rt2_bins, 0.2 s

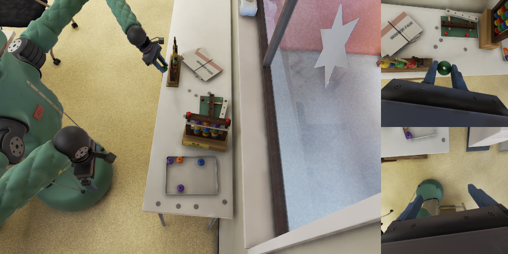R 470 -403 385, 0 0 -100, 0 -100 0, 110. L 714 193 203, 53 -21 -82, -37 -93 0, 32. Base. Camera 731 -736 1221, 7 49 -87, 99 -10 3

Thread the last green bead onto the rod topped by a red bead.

0 128 128 128 128 128 128 0 142 167 135 128 128 125 255 128 128 128
